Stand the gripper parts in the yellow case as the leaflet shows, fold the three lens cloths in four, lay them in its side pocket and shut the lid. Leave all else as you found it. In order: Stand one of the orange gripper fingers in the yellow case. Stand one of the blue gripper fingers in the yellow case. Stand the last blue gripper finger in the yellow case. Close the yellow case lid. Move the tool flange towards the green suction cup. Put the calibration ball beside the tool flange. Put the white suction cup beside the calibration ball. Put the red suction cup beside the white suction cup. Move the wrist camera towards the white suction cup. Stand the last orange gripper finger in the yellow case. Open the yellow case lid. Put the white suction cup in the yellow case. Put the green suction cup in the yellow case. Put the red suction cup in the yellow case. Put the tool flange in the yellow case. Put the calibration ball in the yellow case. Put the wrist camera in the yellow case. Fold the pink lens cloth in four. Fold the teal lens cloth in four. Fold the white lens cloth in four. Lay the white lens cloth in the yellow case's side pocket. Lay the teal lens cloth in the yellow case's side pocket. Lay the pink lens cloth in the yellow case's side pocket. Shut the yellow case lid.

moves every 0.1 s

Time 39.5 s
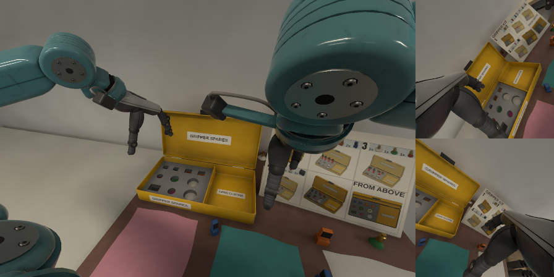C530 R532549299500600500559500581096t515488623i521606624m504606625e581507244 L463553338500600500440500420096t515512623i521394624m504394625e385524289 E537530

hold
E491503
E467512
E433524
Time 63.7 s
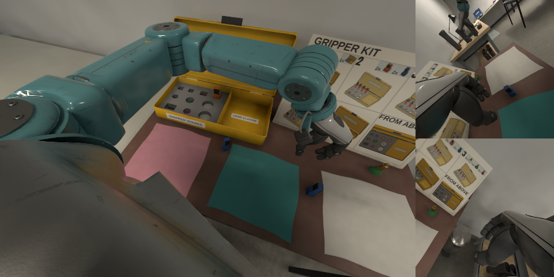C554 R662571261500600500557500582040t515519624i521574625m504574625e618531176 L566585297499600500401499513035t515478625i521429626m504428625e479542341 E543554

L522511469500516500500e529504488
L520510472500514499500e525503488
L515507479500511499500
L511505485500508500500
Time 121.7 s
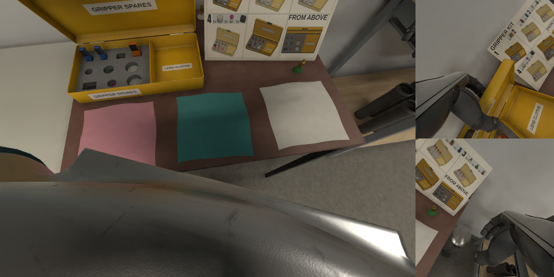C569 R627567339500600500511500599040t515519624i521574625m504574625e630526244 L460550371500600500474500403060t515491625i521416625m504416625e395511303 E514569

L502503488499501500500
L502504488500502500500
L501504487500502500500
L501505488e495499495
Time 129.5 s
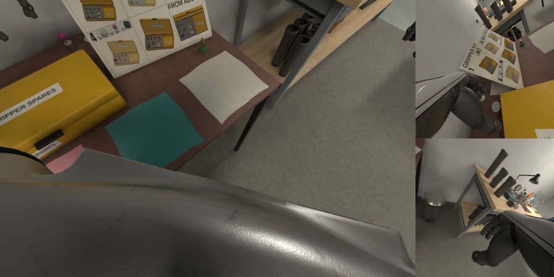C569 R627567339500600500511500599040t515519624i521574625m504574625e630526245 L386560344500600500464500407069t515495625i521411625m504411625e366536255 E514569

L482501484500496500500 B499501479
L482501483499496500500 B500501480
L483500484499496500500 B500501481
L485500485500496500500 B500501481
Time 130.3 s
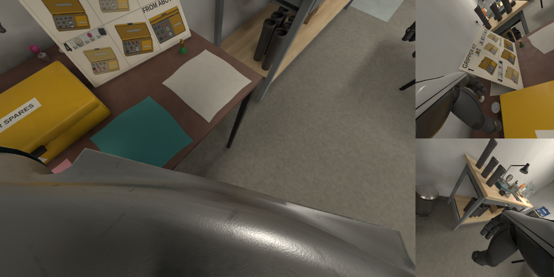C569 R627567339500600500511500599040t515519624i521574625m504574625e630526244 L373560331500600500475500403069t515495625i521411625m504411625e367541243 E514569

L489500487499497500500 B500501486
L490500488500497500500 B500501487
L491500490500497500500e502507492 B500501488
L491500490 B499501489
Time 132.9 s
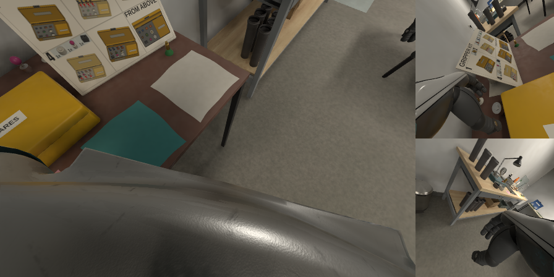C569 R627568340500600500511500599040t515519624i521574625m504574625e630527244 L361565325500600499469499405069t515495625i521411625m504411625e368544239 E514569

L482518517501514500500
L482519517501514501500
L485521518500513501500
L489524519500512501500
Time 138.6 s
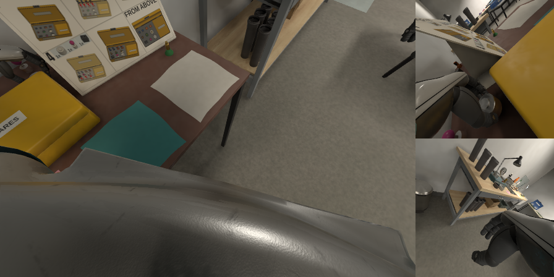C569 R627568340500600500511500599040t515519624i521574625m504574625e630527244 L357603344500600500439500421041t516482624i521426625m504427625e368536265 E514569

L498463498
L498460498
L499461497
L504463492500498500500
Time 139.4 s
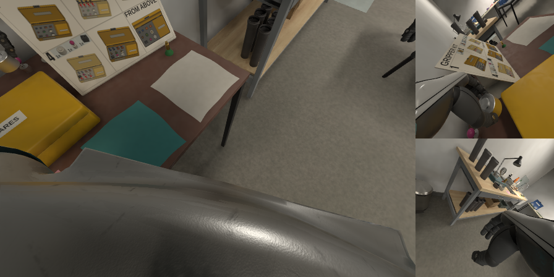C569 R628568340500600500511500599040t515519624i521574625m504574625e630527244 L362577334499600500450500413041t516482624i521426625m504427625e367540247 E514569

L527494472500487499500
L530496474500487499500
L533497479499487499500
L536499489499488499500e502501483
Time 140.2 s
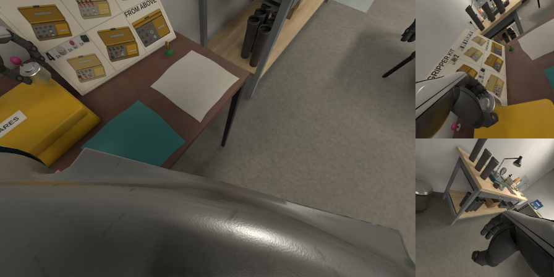C569 R627568340500600500511500599040t515519624i521574625m504574625e630527244 L391576325500600500483500401041t515482624i521427625m504427625e368541233 E514569

L539503510500491499500e495494522
L538505509500491500500e495493527
L536508509500491500500e496491530
L530517507500492499500e498493527
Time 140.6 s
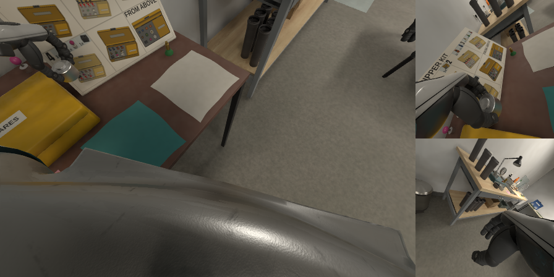C569 R627568340500600500511500599040t515519624i521574625m504574625e630527244 L407578329499600500496500400041t515482624i521427625m504427625e367537244 E514569

Re500502500 L523526505500494499500e500496522
L514534502500496500500e500497515
Re500502499 L508536501500498500500e500498511
L505536500500499500500e502499510
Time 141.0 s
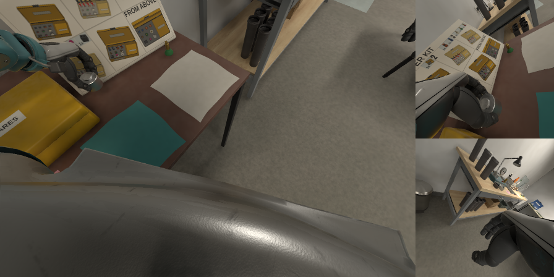C569 R627568340500600500511500599040t515519624i521574625m504574625e630527244 L414592331500600500503500400041t515482624i521427625m504427625e366536251 E514569

L504531501500499500500e501499511
L503525500500499500500
L502517500
L501508500
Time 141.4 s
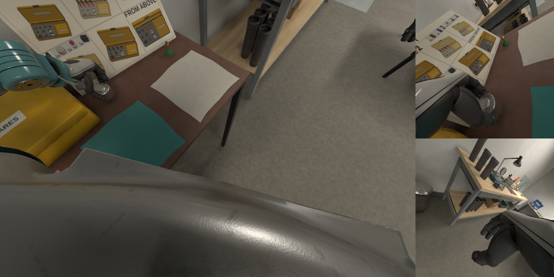C569 R627568340500600500511500599040t515519624i521574625m504574625e630527244 L416603331500600500504500400041t515482624i521427625m504427625e367536255 E514569

hold
hold
Lt500476494
hold
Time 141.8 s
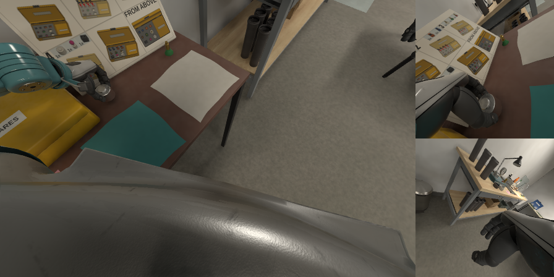C569 R627568340500600500511500599040t515519624i521574625m504574625e630527244 L416604331500600500504500400041t515482624i521427625m504427625e367535256 E514569

hold
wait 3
L500500500
L500501500500499500500
L500503500
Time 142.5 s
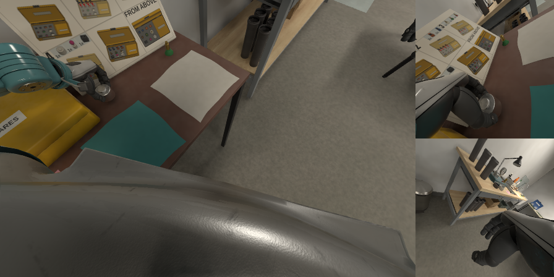C569 R627568340500600500511500599040t515519624i521574625m504574625e630527244 L416604331500600500504500400041t514482624i521427625m504427625e367536256 E514569

L500503500
L500503500
L500503500
L500504500
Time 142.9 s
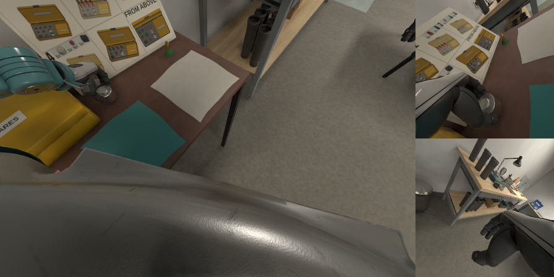C569 R627568340500600500511500599040t515519624i521574625m504574625e630527244 L416605331500600500505500400041t514482624i521427625m504427625e367535257 E514569

L500504500
L500503500
L500503499
L500504499
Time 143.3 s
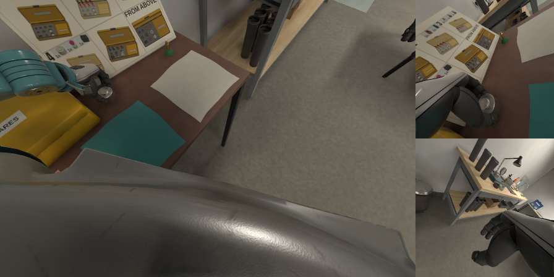C569 R627568340500600500511500599040t515519624i521574625m504574625e630527244 L416607331500600500505500400041t514483624i521427625m504427625e367535258 E514569

L500500500
hold
hold
Lt503475495
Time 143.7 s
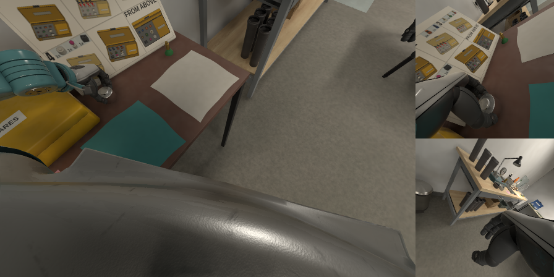C569 R627568340500600500511500599040t515519624i521574625m504574625e630527244 L416607331500600500505500400041t514483624i521427625m504427625e367535257 E514569

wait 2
Lt502479496i499514497m501508498
L500500499t501491499i500506499m500503499
Lt500501500i500499500m500499500
Li500499500
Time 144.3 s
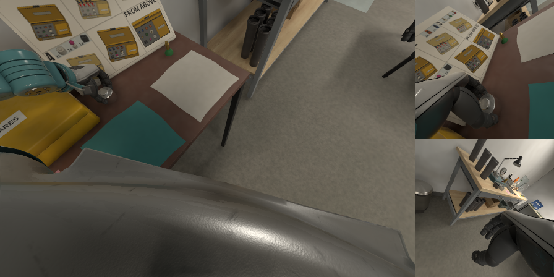C569 R627568340500600500511500599040t515519624i521574625m504574625e630527244 L416607331500600500505500400044t515484625i521426625m504426625e367535257 E514569

Lt500501500i500498500m500498500
Lt500502500i500498500m500498500
Lt500504500i500496500m500495500
Lt500508500i500491500m500490500
Lt500506500
Lt500503500
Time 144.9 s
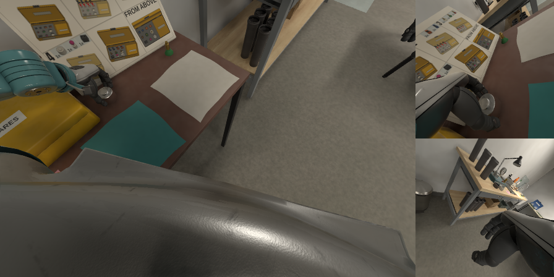C569 R627568340500600500511500599040t515519624i521574625m504574625e630527244 L416607331500600500505500400060t515491625i521417625m504416625e367535257 E514569

hold
Li500499500
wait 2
L500489500
L500476500
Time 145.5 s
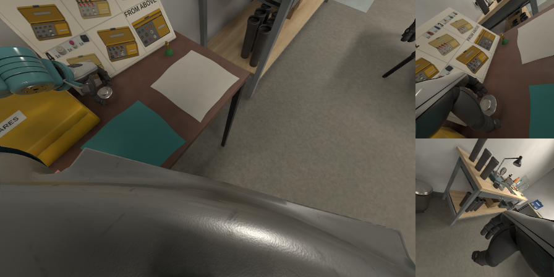C569 R627568340500600500511500599040t515519624i521574625m504574625e630527244 L416603331500600500505500400062t515492625i521415625m504415625e367535257 E514569

L500464500
L500457500
L497454500
L493456499e500504491
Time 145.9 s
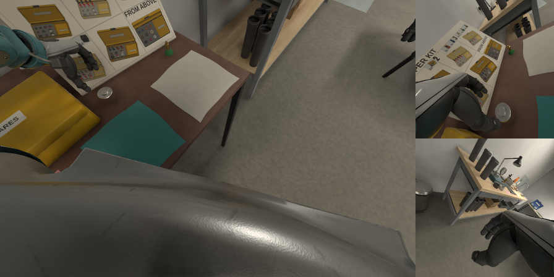C569 R627568340500600500511500599040t515519624i521574625m504574625e630527244 L415585331500600500505500400062t515492625i521415625m504415625e366535252 E514569

L480465498500499500500
L467476496500497500500
L458486494500496500500
L455491494500496500500e502508472
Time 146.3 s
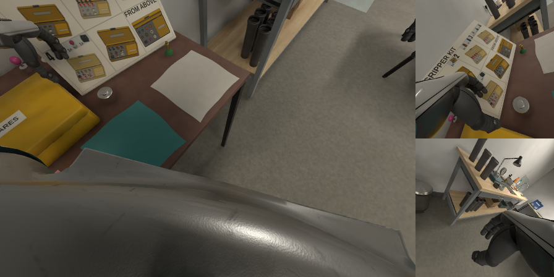C569 R627568340500600500511500599040t515519624i521574625m504574625e630527244 L400576329500600500509500400062t515492625i521415625m504415625e367537243 E514569

L454494494500496500500e503509476
L454494493500496500500t500498500i500503500m500503500e503507479
L454494493500496500500t500495500i500505500m500505500e503505483
L454494495500496500500i500505500m500505500
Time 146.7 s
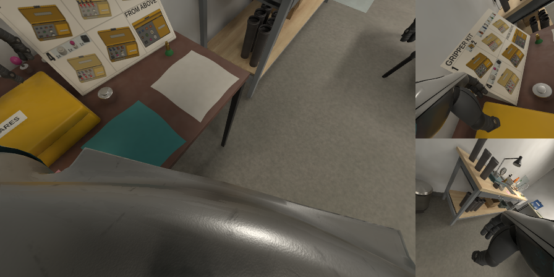C569 R628568340500600500511500599040t515519624i521574625m504574625e630527244 L381573326501600500514500401056t515489625i521418625m504418625e368541233 E514569

L455497501500495500500t500496500i500505500m500505500
L455499507500495501500t500496500m500504500
L457501515500495501500t500501500i500501500m501500500e497498514
L460503522500495501500t501494500i500504500m500502500e496498522
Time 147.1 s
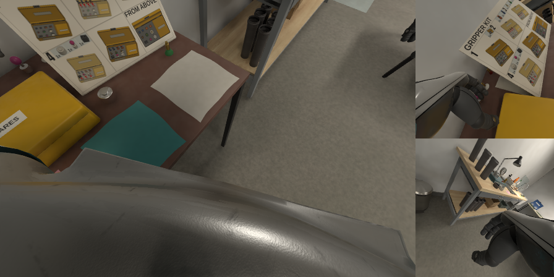C569 R627568340500600500511500599040t515519624i521574625m504574625e630527244 L362573330501600500521500402050t515486625i521422625m504421625e368540234 E514569

L461505526500495501500t500499500i500501500m500501500
L461505526500495501500t500495500i500503500m500502500
L463507527500496501500t500500499i500499500m500500501
L465510529500496501500t500500499m500499500
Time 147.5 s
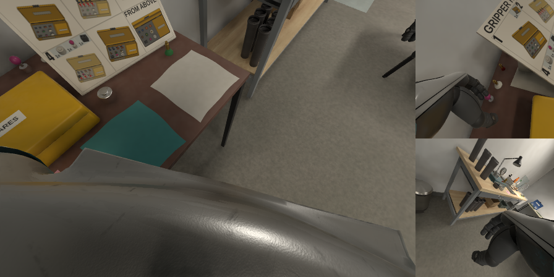C569 R627568340500600500511500599040t515519624i521574625m504574625e630527244 L346575341501600500527499404044t515483624i521424625m504423626e366537246 E514569

L470516531t500501500
L476520532501498501500
L482522532
L486522529m500501500
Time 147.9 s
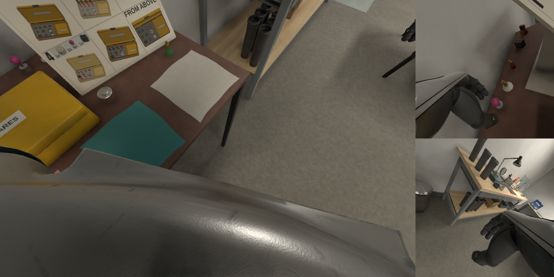C569 R627568339500600500511500599040t515519624i521574625m504574625e630527244 L336584354501600500530500404046t515483624i521423625m504422625e368533262 E514569

L489518522
L492513516
L496507509
hold
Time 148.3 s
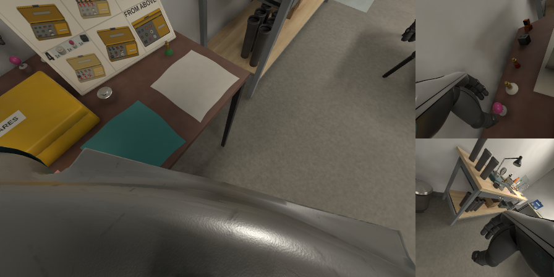C569 R627568339500600500511500599040t515519624i521574625m504574625e630527244 L333588359500600500530500404046t515484624i521423625m504423625e370532272 E514569

hold
hold
hold
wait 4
L500508502
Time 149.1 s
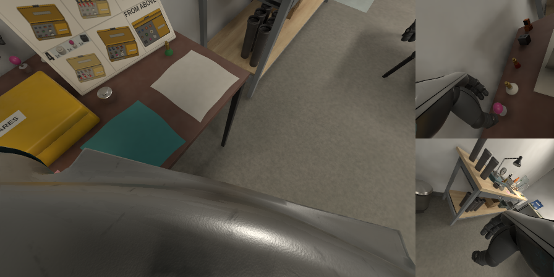C569 R627568340500600500511500599040t515519624i521574625m504574625e630527244 L333588359500600500530500405046t515484624i521423625m504423625e370532272 E514569

L499515504
L499519505500499500500
L499519503
L500520502
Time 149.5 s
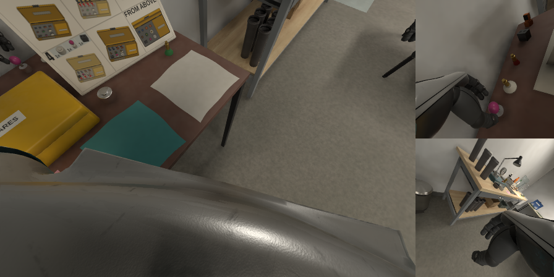C569 R627568339500600500511500599040t515519624i521574625m504574625e630527244 L333596361500600500530500405046t515484624i521423625m504423625e372532276 E514569

L500518501
L500512500
hold
hold
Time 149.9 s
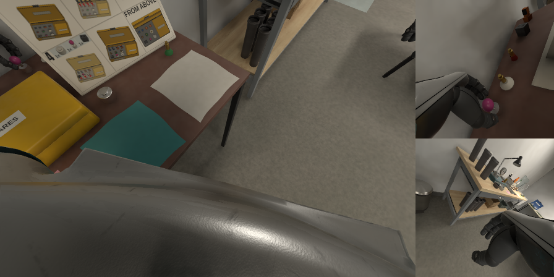C569 R627568339500600500511500599040t515519624i521574625m504574625e630527244 L333601361500600500530500405046t515484624i521423625m504423625e373533278 E514569

hold
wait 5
Lt500495500i500505500m500505500
hold
Lt500495500i500505500m500505500
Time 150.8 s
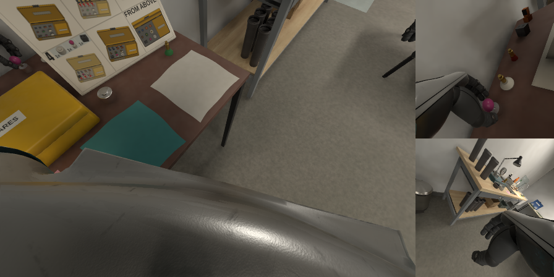C569 R627568340500600500511500599040t515519624i521574625m504574625e630527244 L333601361500600500530500405038t515480624i521427625m504427625e373533278 E514569

Lt500496500i500505500m500505500
Lt500496500i500505500m500505500
Lt500496500i500505500m500505500
Lt500496500i500505500m500505500
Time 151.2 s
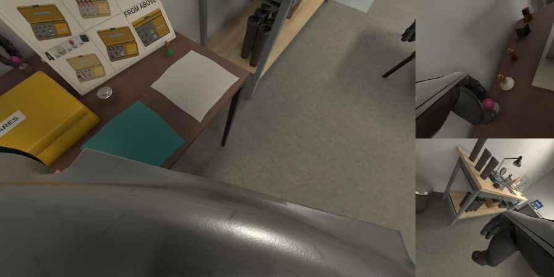C569 R627568340500600500511500599040t515519624i521574625m504574625e630527244 L333601361500600500530500405028t515476624i521433625m504433625e373533278 E514569

Lt500495500i500505500m500505500
Lt500495500i500505500m500505500
Lt499500500i500501500m500505500
Lt500494498i500504498m500501499
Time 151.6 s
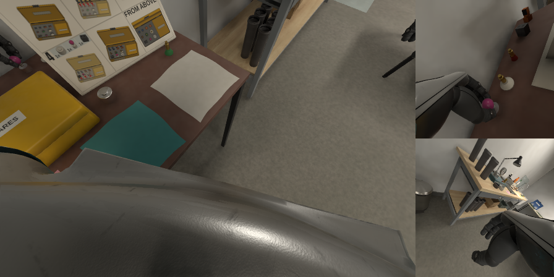C569 R627568340500600500511500599040t515519624i521574625m504574625e630527244 L333601361500600500530500405022t515474625i521436626m504438626e373533278 E514569

Lt501488496i500507497m500502498
Lt501487497
Lm500503499
Lt500495499i499503500m500504499
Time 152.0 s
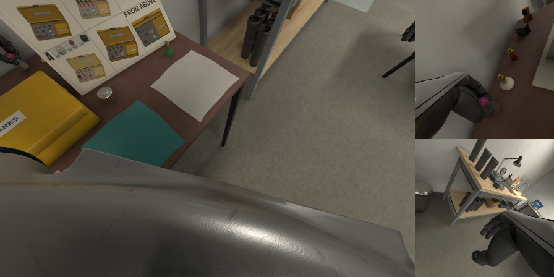C569 R627568340500600500511500599040t515519624i521574625m504574625e630527244 L333601361500600500530500405010t516465623i521442623m504438625e373533278 E514569

Li499504499
Lt500496499
Lt500495499i500503500
Li500503500m500502500
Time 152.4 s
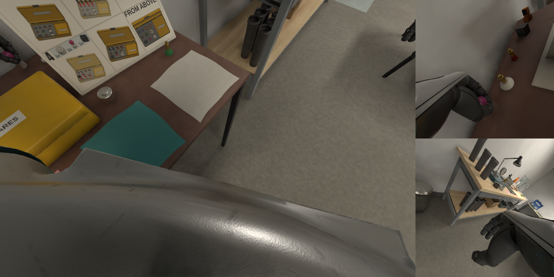C569 R627568340500600500511500599040t515519624i521574625m504574625e630527244 L333601361500600500530500405004t516462622i520445623m504441624e373533278 E514569

L500495500t500495498i500503499m500503499
L501484499t500495499i500504499m500505499
L501473497
L502463495t500494499
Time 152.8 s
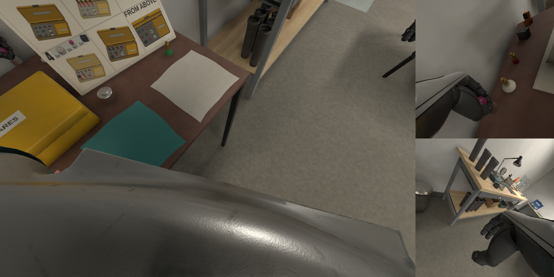C569 R627568339500600500511500599040t515519624i521574625m504574625e630527244 L333595361500600500530500405001t516461622i521447623m504442625e371532275 E514569

L505460491t500493498i500503499m501505498
L510462484t500492497i500504499m501506498
L515468476t500491497e492507468
L519475470i500505499e493512463
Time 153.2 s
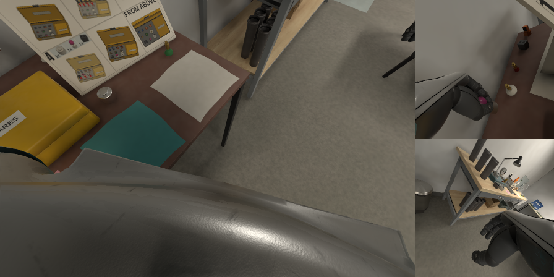C569 R627568339500600500511500599040t515519624i521574625m504574625e630527244 L337579354500600500531500405000t517461623i521448623m504442625e368533263 E514569

L522481467499501499500m500507497e495514463
L526484467
L530488469499502499500t500489496
L534493472
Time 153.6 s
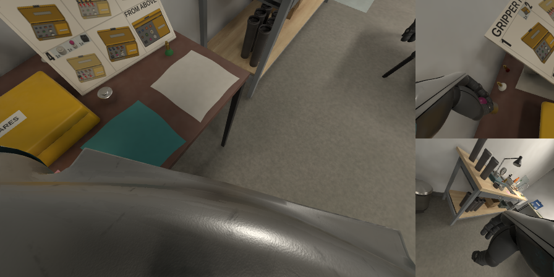C569 R627568340500600500511500599040t515519624i521574625m504574625e630527244 L347571341499600500530500405000t517461623i521449624m504443625e366538248 E514569

L537497475499503499500
L539498477499504499500e503510477
L541499478499504499500
L541500479499504499500
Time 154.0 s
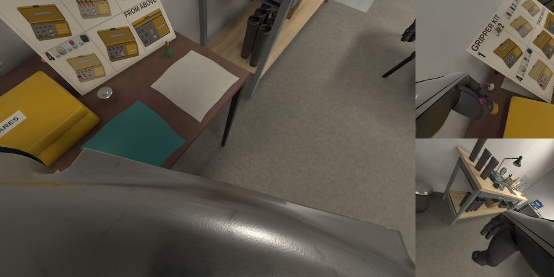C569 R627568340500600500511500599040t515519624i521574625m504574625e630527244 L363570330499600500526501403000t517460623i521449624m504443625e368542237 E514569

L542501482499504499500
L544502489499504499500e501501494
L545503499e499500507
L544504508499503499500e497498518
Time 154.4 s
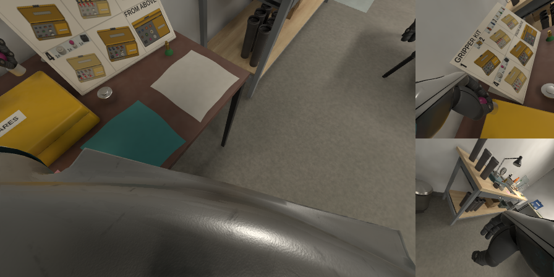C569 R627568340500600500511500599040t515519624i521574625m504574625e630527244 L381570326499600500522500402000t517460623i521449624m504443625e368542235 E514569

L543505514
L542506516500502499500
L541506516500503500500
L541505516500503500500
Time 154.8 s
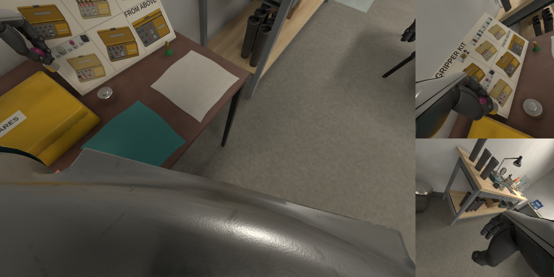C569 R627568340500600500511500599040t515519624i521574625m504574625e630527244 L399573332499600500518500402000t517460623i521449624m504443625e366538247 E514569

L542505516
L542505516500502499500
L541507516
L539511515500502500500
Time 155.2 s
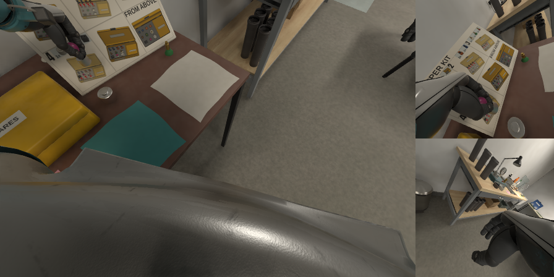C569 R627568340500600500511500599040t515519624i521574625m504574625e630527244 L417575339500600500515500401000t517460623i521449624m504443625e368532264 E514569

L533519513500502500500
L523530511
L514538507
L508538504
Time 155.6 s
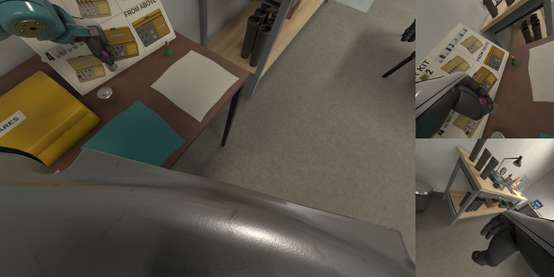C569 R627568340500600500511500599040t515519624i521574625m504574625e630527244 L428587344500600499514499401000t517460623i521449624m504443625e372531277 E514569

L505532503
L503524503
L502516501
L501507500i499505498m501508497
